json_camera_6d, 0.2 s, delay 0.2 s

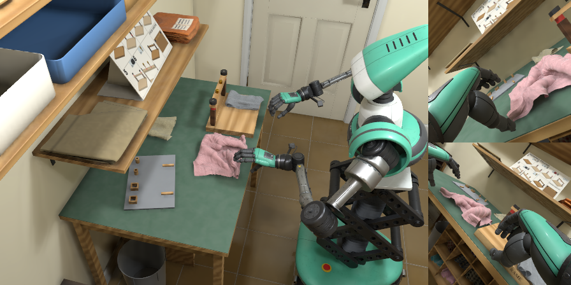R 291 -131 1913, -56 72 42, -77 -27 -57, 30, tips 15 24 124, 21 69 125, 4 69 125, -13 69 122, -28 71 109. L 129 85 1703, -70 42 58, 68 64 36, 88, tips 15 5 124, 21 -98 126, 4 -98 126, -13 -99 122, -27 -97 106. Base. Camera 1286, 0 -74 -67
{"right": {"position": [0.291, -0.131, 1.913], "rotation": [0.298, 0.644, -0.705, -0.774, -0.269, -0.573], "gripper": 0.030, "thumb": [0.015, 0.024, 0.124], "index": [0.021, 0.069, 0.125], "middle": [0.004, 0.069, 0.125], "ring": [-0.013, 0.069, 0.122], "little": [-0.028, 0.071, 0.109]}, "left": {"position": [0.129, 0.085, 1.703], "rotation": [0.220, -0.648, 0.729, 0.680, 0.638, 0.361], "gripper": 0.088, "thumb": [0.015, 0.005, 0.124], "index": [0.021, -0.098, 0.126], "middle": [0.004, -0.098, 0.126], "ring": [-0.013, -0.099, 0.122], "little": [-0.027, -0.097, 0.106]}, "base": [0.000, 0.000, 0.000]}

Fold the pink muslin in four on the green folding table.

{"right": {"position": [0.291, -0.131, 1.913], "rotation": [0.298, 0.644, -0.705, -0.774, -0.269, -0.573], "gripper": 0.030, "thumb": [0.015, 0.024, 0.124], "index": [0.021, 0.069, 0.125], "middle": [0.004, 0.069, 0.125], "ring": [-0.012, 0.069, 0.122], "little": [-0.028, 0.072, 0.110]}, "left": {"position": [0.124, 0.088, 1.701], "rotation": [0.254, -0.649, 0.718, 0.800, 0.558, 0.222], "gripper": 0.091, "thumb": [0.015, 0.006, 0.124], "index": [0.021, -0.100, 0.126], "middle": [0.004, -0.100, 0.125], "ring": [-0.013, -0.101, 0.121], "little": [-0.027, -0.099, 0.105]}, "base": [0.000, 0.000, 0.000]}
